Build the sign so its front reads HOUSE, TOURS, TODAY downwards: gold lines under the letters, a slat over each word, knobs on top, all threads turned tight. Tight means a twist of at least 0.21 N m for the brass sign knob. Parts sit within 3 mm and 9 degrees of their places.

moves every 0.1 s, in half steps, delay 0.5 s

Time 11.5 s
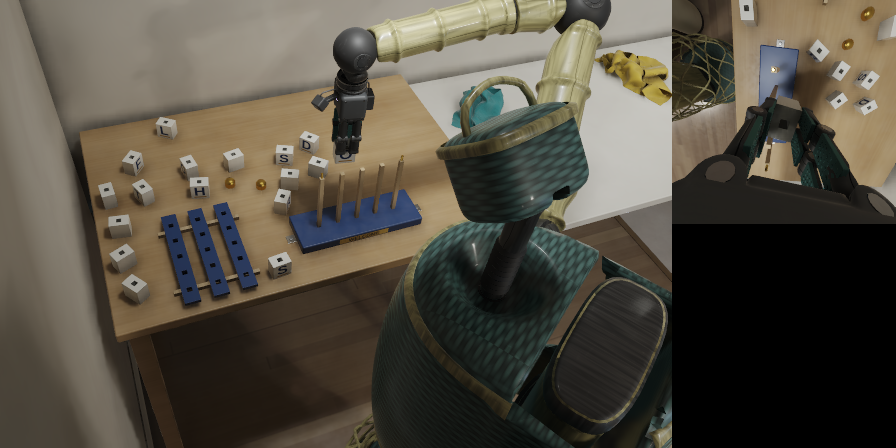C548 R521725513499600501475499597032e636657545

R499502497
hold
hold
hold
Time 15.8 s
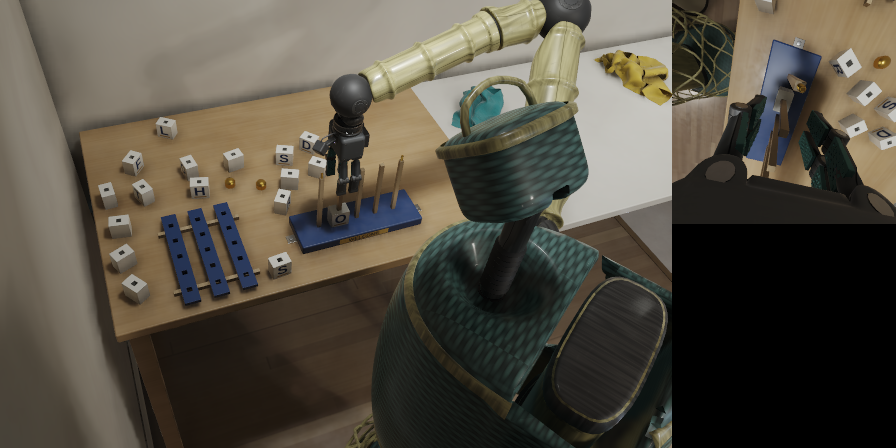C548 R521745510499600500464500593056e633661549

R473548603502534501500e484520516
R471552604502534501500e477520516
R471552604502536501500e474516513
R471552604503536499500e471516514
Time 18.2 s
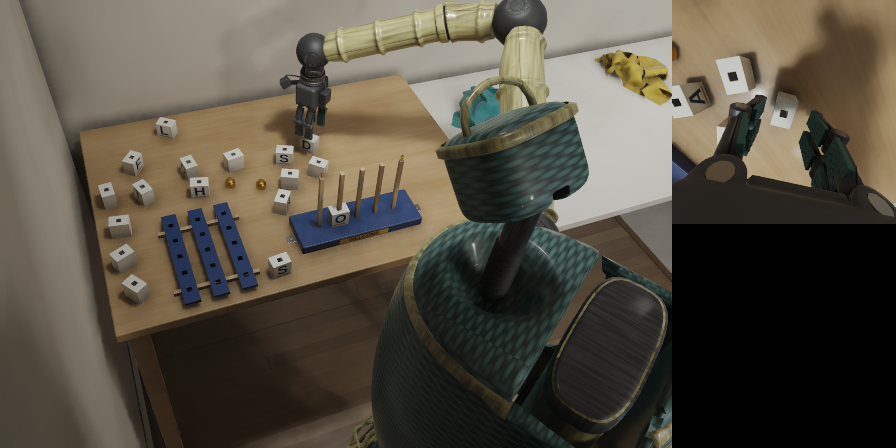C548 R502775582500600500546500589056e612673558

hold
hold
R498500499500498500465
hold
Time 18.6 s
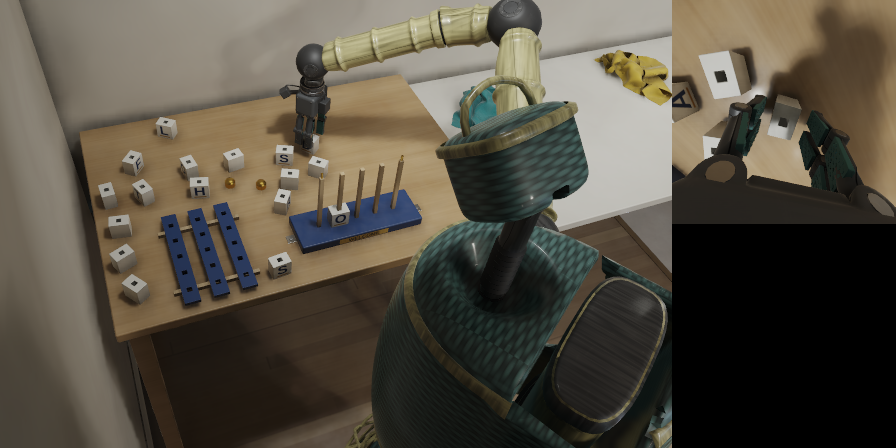C548 R502780582500600500545500589056e610675559

hold
hold
hold
hold
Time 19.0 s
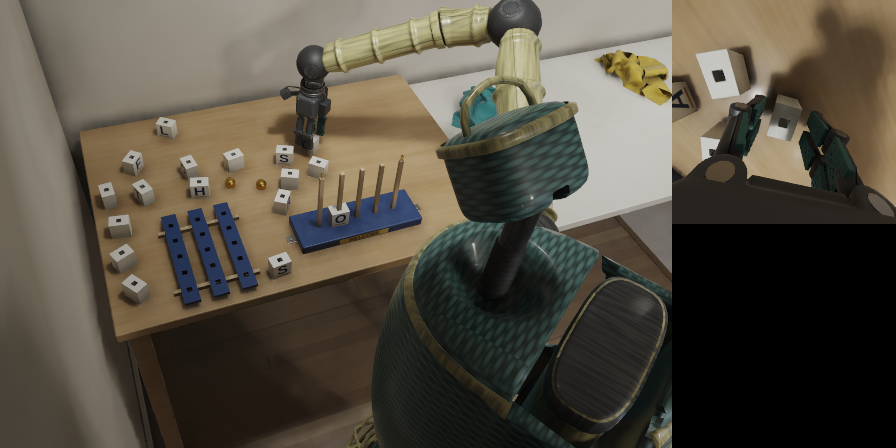C548 R502781582500600500545500590051e610675559

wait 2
R500484500
R501468496e509494497
R508450481500494500500e523490494
R516440463500488500500e534482490
R526434438500480500500e549480485
R537432419499472497500e559484485
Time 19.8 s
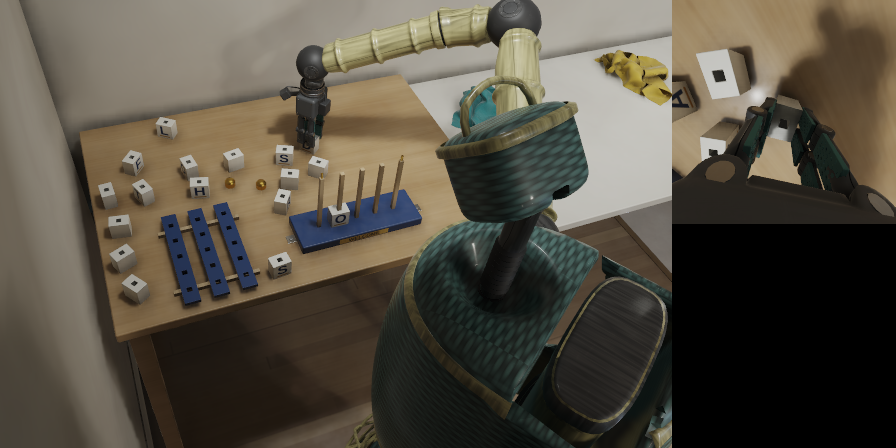C548 R502781582500600500544500590032e611675559

R541432409499470497500e562488485
R541432406498468499500e560490483
R541434409498468499500e557492484
R541434409498468499500e552494485
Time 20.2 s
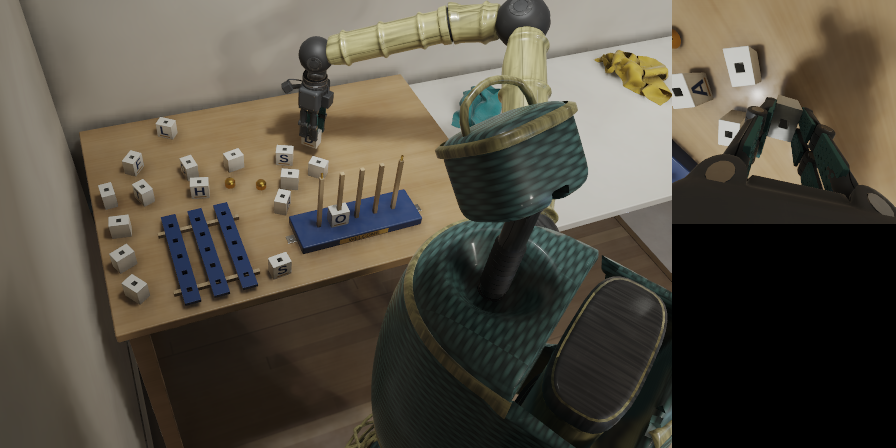C548 R504769577499600500538500592032e619671557

R541432406498468499500e547494484
R541434406498470499500e543496484
R542434408499468497500e539494483
R541434409498468496500e535498488
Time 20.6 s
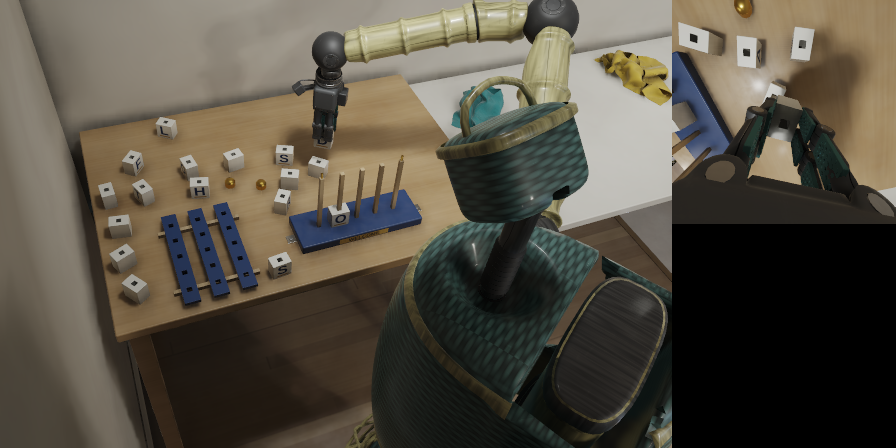C548 R513754557499600501516499599032e633669553

R537438416497472498500e526516498
R531448427498476499500e518520503
R527464441498478499500e509518504
R521478452498482499500e504522508
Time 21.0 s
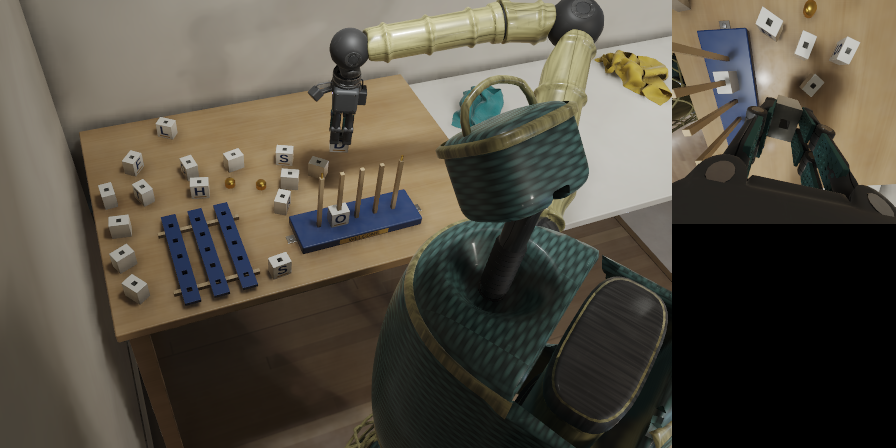C548 R523740537499600501492499600032e643668550

R514504466498488499500e502520508
R506526480e498514506
R501528491498498499500
R501520496
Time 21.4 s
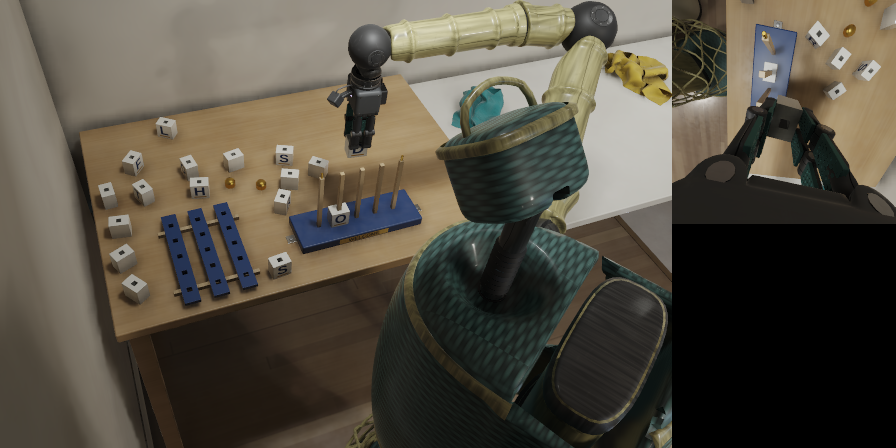C548 R531727519499600501470499595032e648672549

R501510498
hold
hold
hold
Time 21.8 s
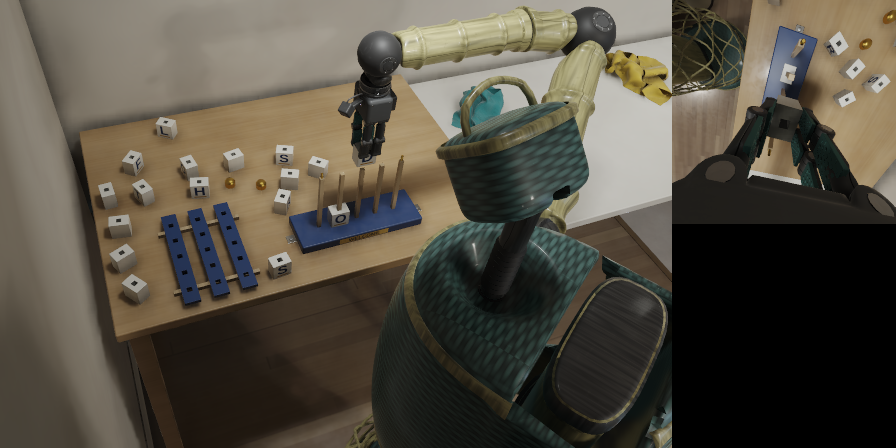C548 R533729514500600500465500594032e648675551

hold
hold
hold
R497506501
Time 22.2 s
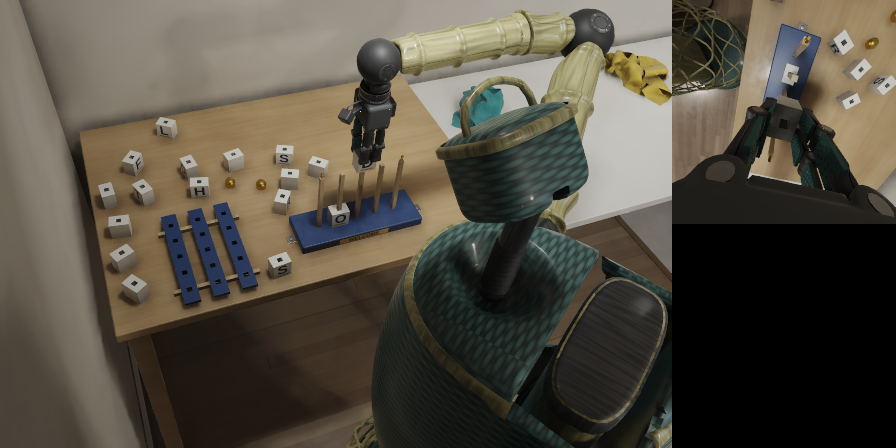C548 R534731514500600500464500593032e648676551

R497512501
R498514499
R498512499
R498508499
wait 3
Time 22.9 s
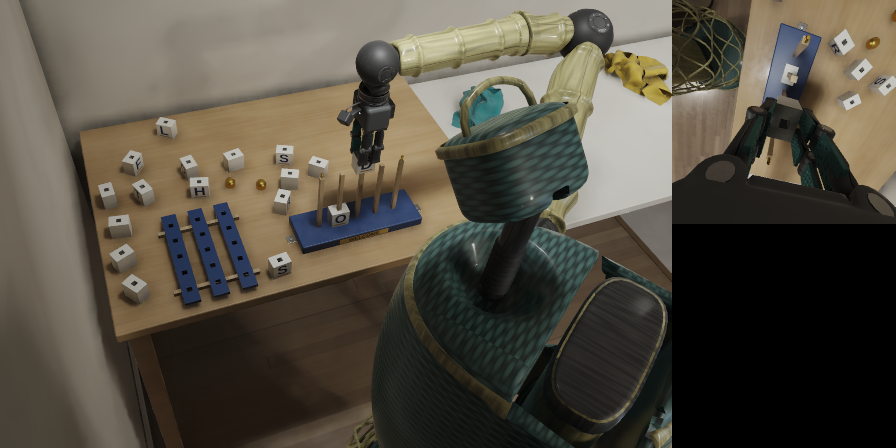C548 R533734514500600500464500593032e648676551

R501514498
R500534500
R498558499
R498578499
R500586500e493530514
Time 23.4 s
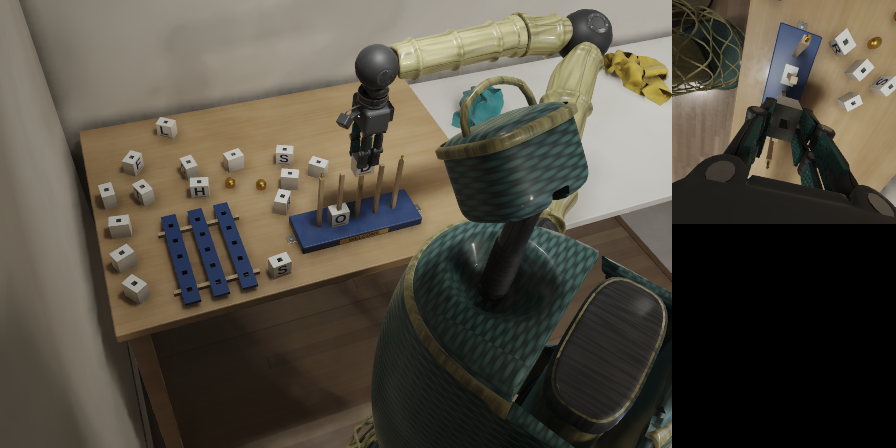C548 R533735514500600500464500593032e647676551

R500584500e490532515
R500572500e488524511
R499556497
R499538497
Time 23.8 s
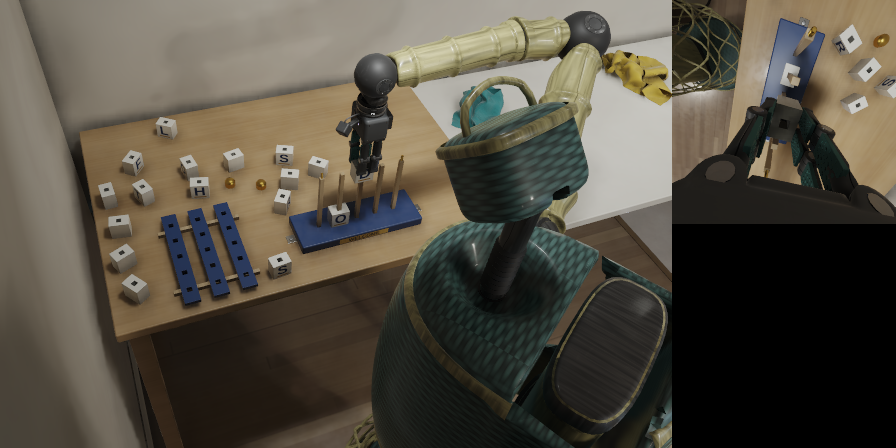C548 R533745514500600500464500593032e646679553

R500522500500500500524
R500508500
hold
hold
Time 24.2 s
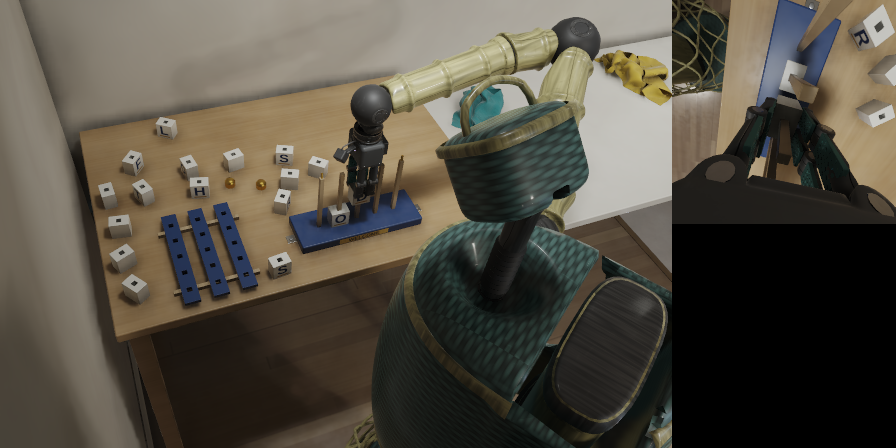C548 R533762514500600500464500593032e644684556

hold
hold
R498484499
R498462499
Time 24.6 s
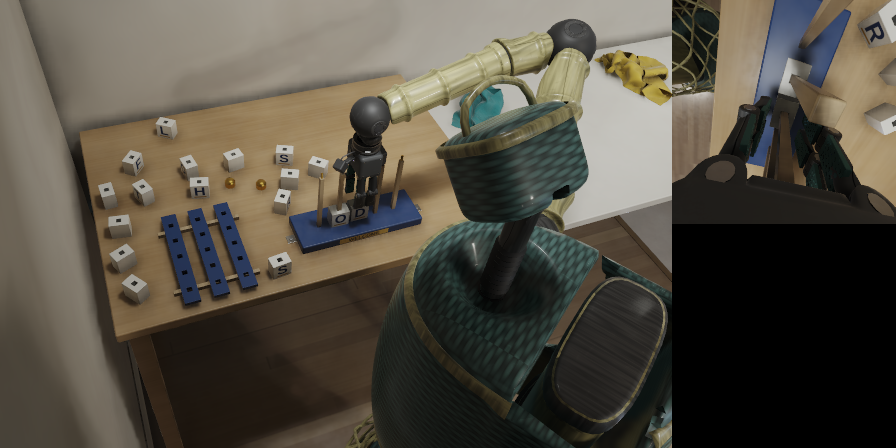C548 R533766514500600500464500593056e643685556

R498430499
R501404498e516478487
R501392498e515476486
R498390499500498500500e509470484
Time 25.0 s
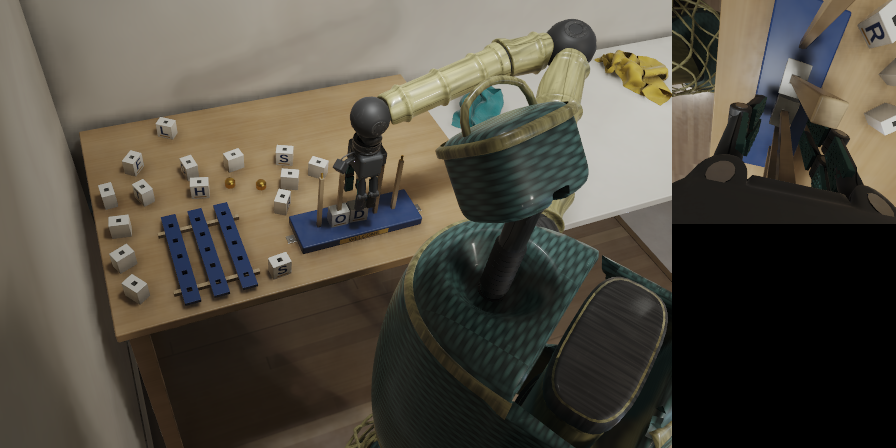C548 R533766514500600500464500593056e644685556

R495406504500492500500e502470487
R492428512501482498500e497476493
R486466524501460498500
R478502536500442500500
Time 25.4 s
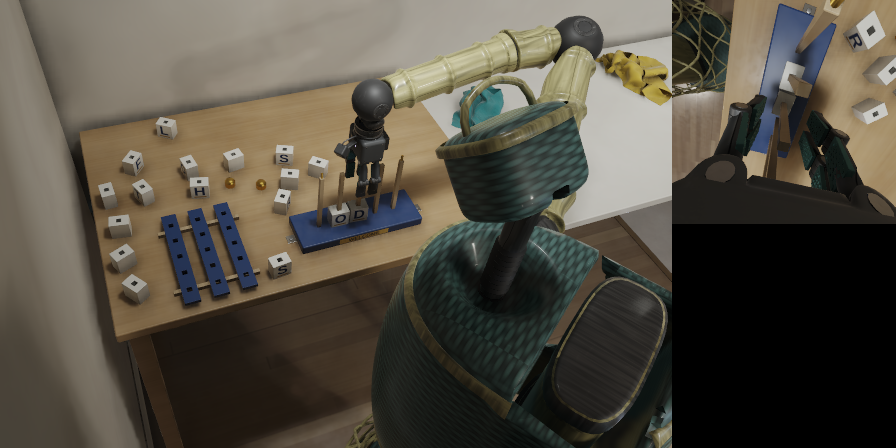C548 R533749514500600500464500593056e647680553

R474532545500428500500
R469546552501416498500
R468550553501412498500e477526518
R469550552502412501500e479530517
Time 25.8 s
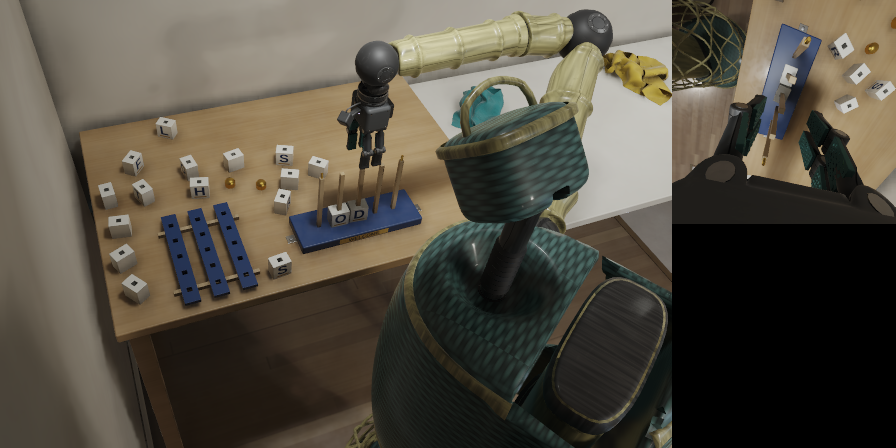C548 R531731517500600500449499586056e647676552

R469550552502414501500e480524515
R468550553502414501500
R468552553502412501500
R468550553502410501500
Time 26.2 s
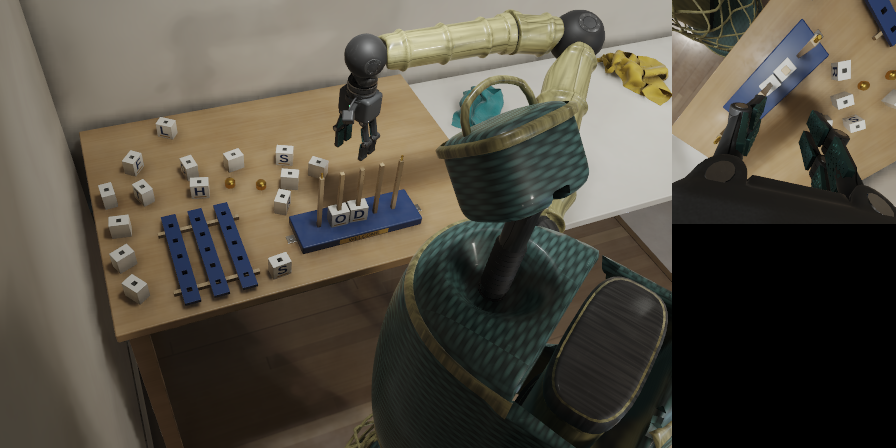C548 R526738526500600500413501549056e642680555

R469550552502412501500e474520513
R469550552502414501500e474522513
R471546548502422501500e475518512
R475542543502428501500
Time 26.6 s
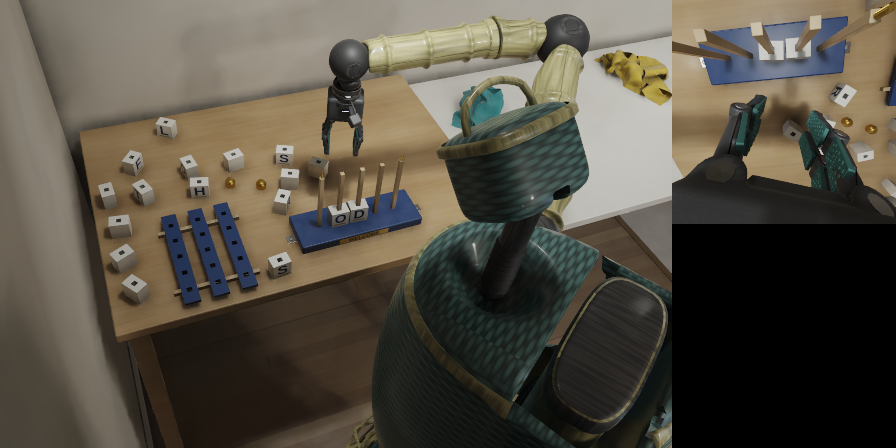C548 R519749538500600499401500484056e637684558

R480540532502444501500
R485538521502462501500
R492530512502480501500
R499522502
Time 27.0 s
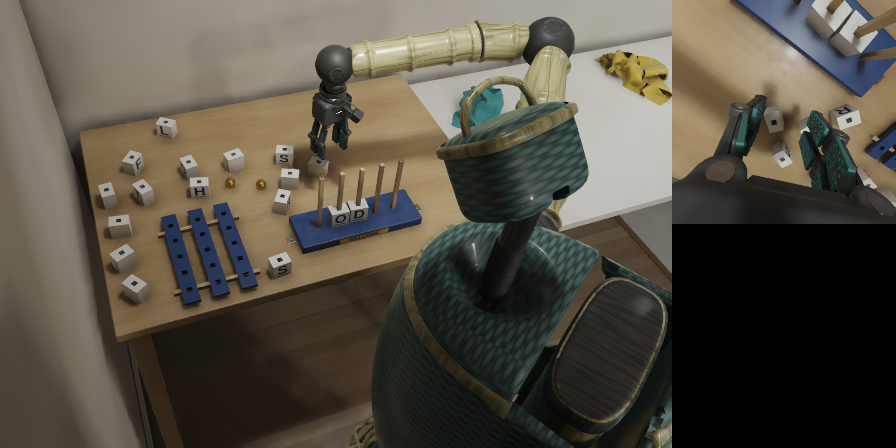C548 R512760550500600499432500427056e630688561

R501510498
R499502497500500500500
hold
hold
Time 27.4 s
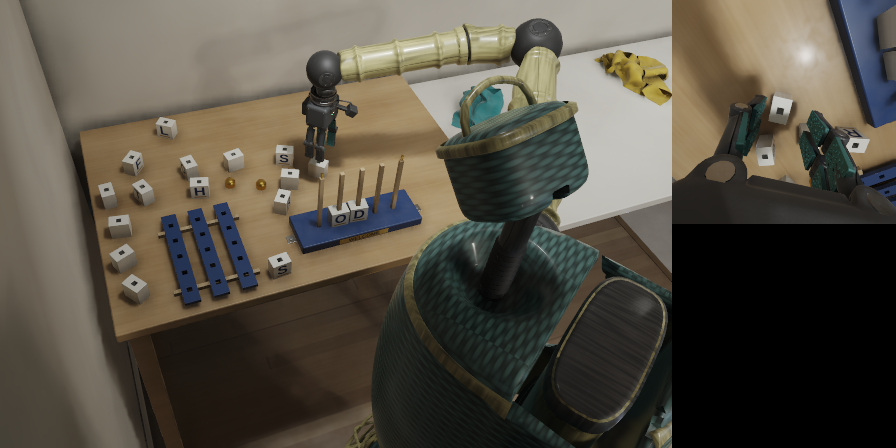C548 R508769557500600500463500407056e626690562

hold
R500510500
R499524502
R497534501
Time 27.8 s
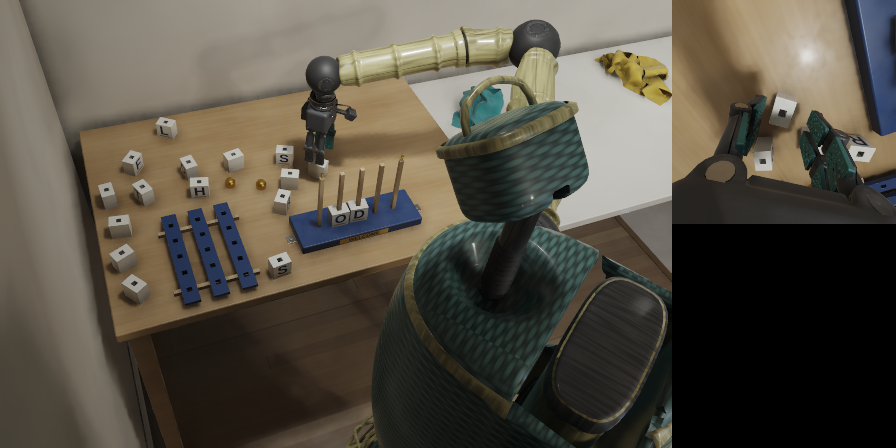C548 R508771557500600500464500407056e626690562

R497538501e494518505
R500530500
R500518500
R498506499
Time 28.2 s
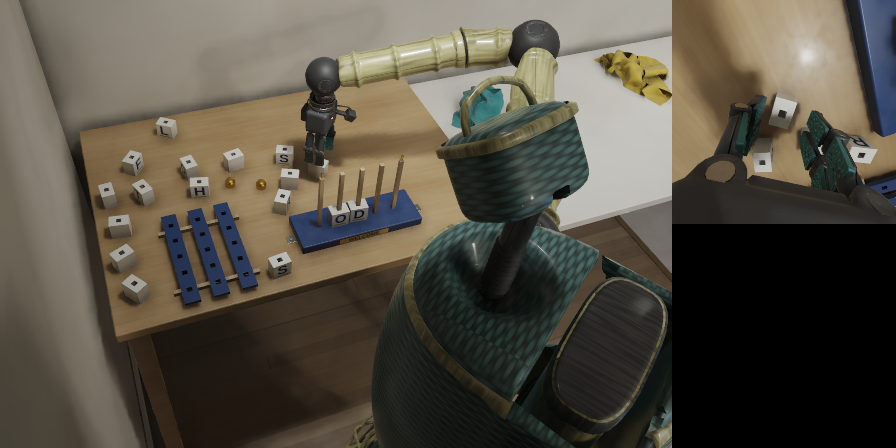C548 R508774557500600500464500407056e626691562

hold
hold
R501498498500500500466
hold
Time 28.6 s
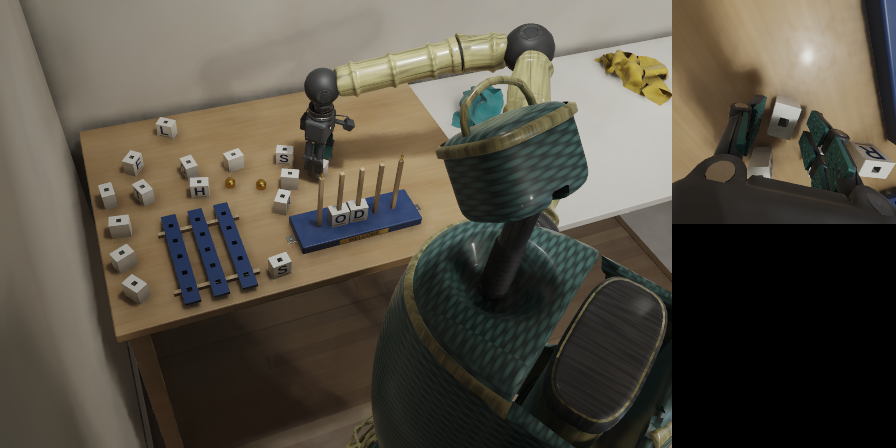C548 R508780557500600500464500407056e625693563

hold
R498500499
hold
hold
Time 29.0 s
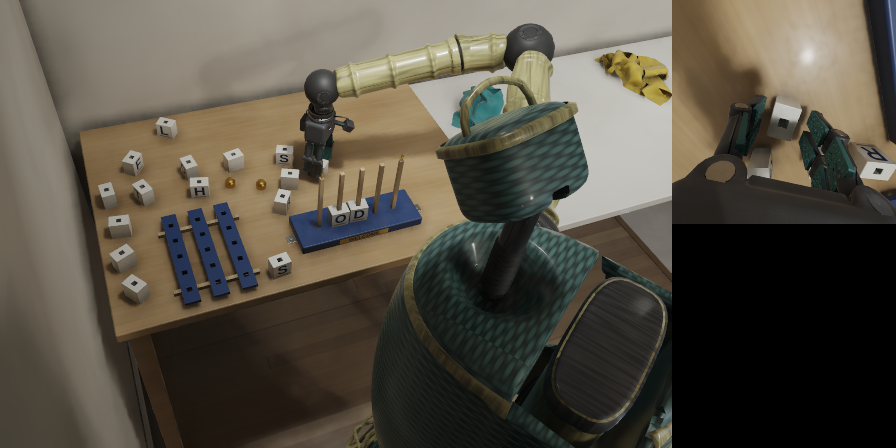C548 R508781557500600500464500407051e625693563

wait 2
R500486500
R499468497500504500500
R500448486500518500500
R501436471500536500500
R500430454500556500500e506474492
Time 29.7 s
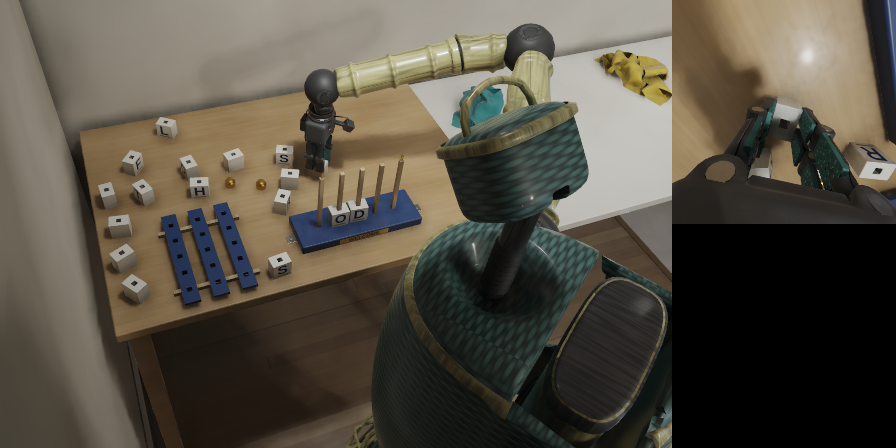C548 R508781557500600500464500407032e624693563

R501432442500572500500e501472491
R503434439500578500500e498466489
R502432438498580499500e498462489
R502432438498580499500e496460488
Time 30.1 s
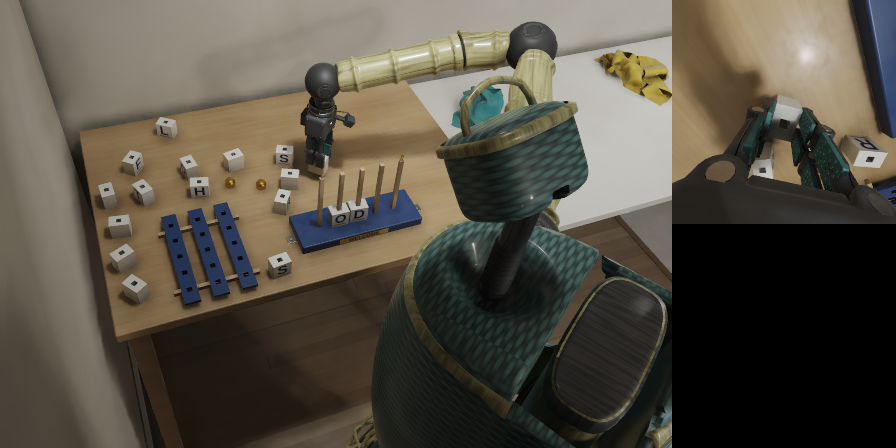C548 R508770554500600500451500413032e626689562

R501434440498580499500
R501432440498580499500
R502432438498580499500
R502432438497580501500e495452479
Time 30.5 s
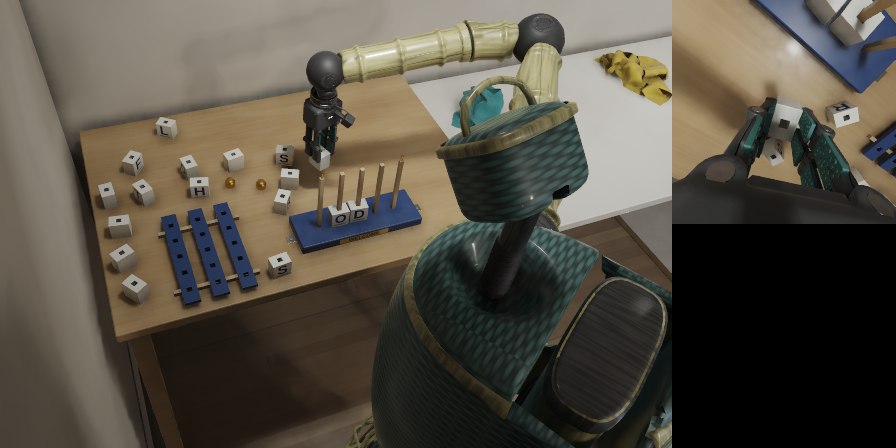C548 R509757543499600501415500447032e627682560

R502432438499580502500e494450477
R501432440500580500500e492442473
R501434440498578499500e492440470
R500440444498572499500e494444469
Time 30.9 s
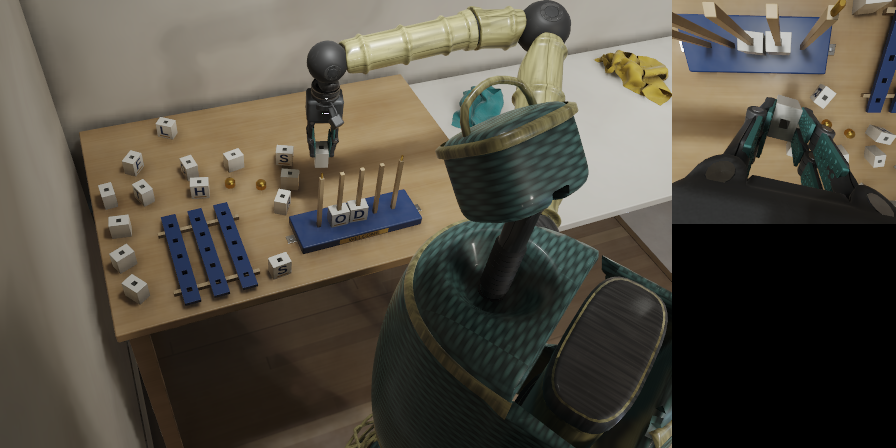C548 R509742530500600500400500505032e626671556

R500450451498564499500e495450472
R500474461497552501500
R501500471499540502500
R501528481500524500500
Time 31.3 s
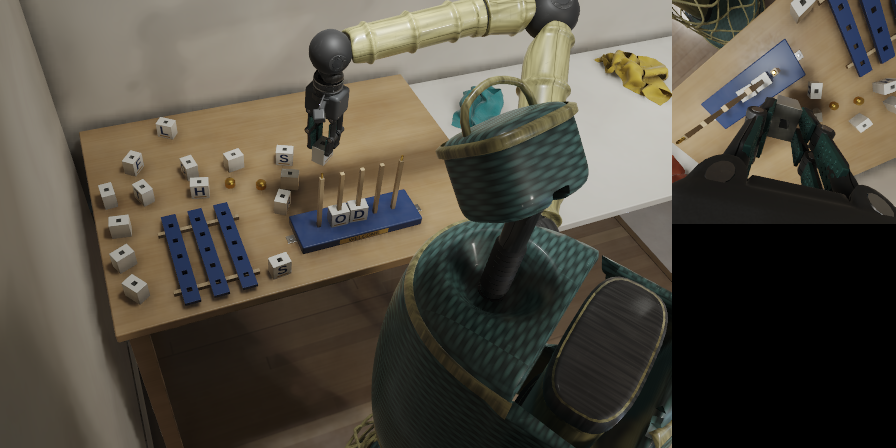C548 R510728517500600501421499562032e625659550

R500542490500512500500
R499538497
R500524500
R501510498
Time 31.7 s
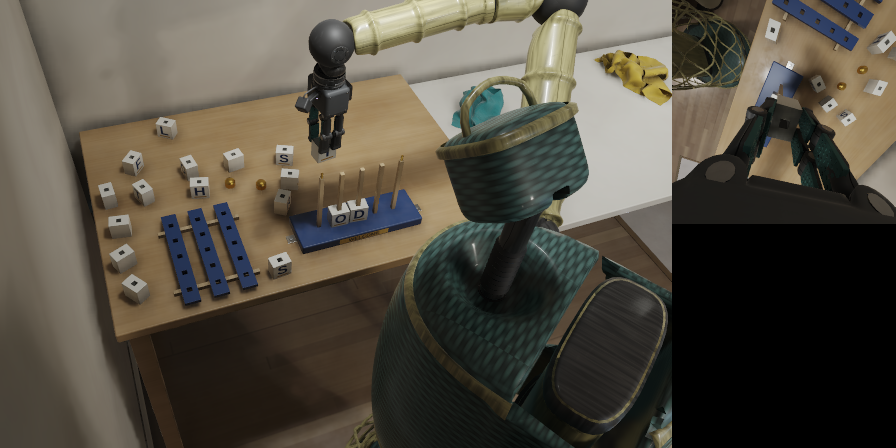C548 R510720506500600500459500591032e624650545

hold
R498500499
hold
hold
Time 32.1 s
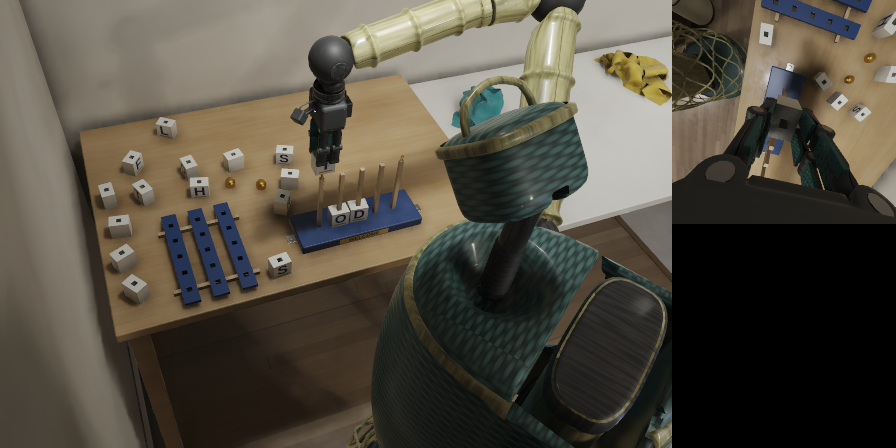C548 R510727505500600500465500593032e622651545

hold
hold
R500508500e497508505
R500520500e494512508
R497524501
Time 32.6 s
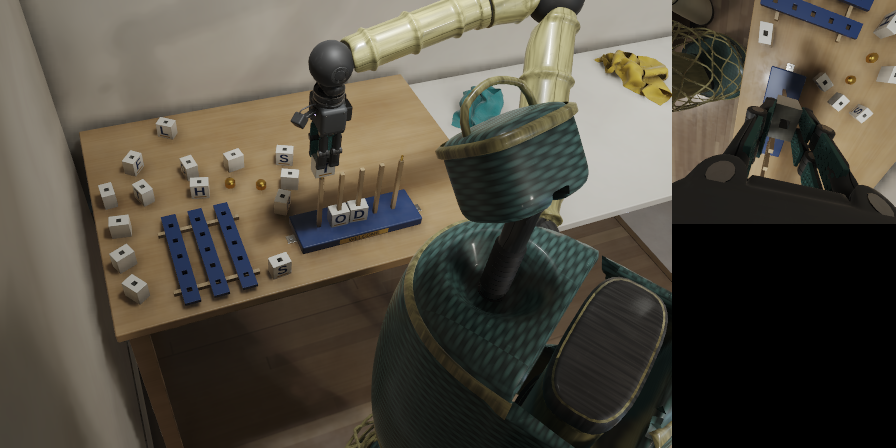C548 R510728505500600500464500593032e622651545

R497520501
R499514497
R501512498
hold
R500504500498500499500
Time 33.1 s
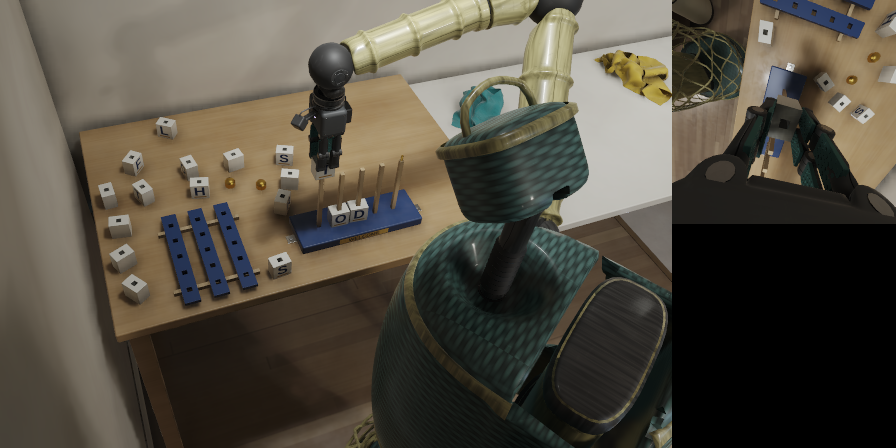C548 R510731505500600500464500593032e621652546

hold
hold
R499512497
R499530497
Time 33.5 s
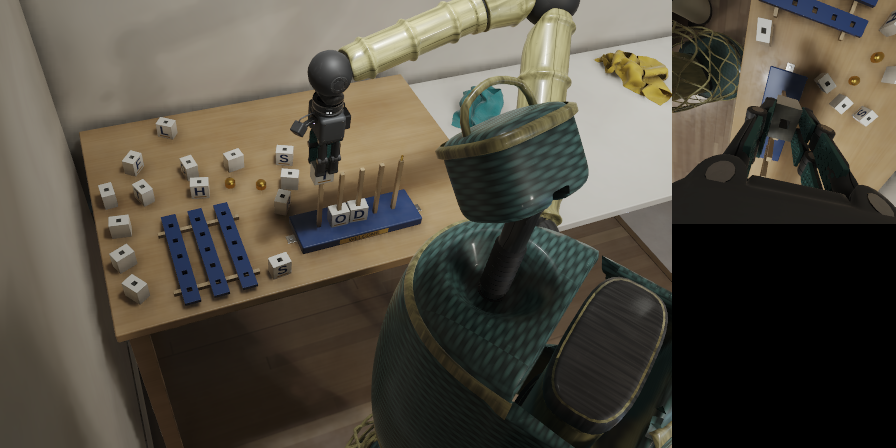C548 R510734505500600501464499593032e620653547

R498554499e486518513
R500570500e481524516
R500578500e479524517
R500576500e477522516
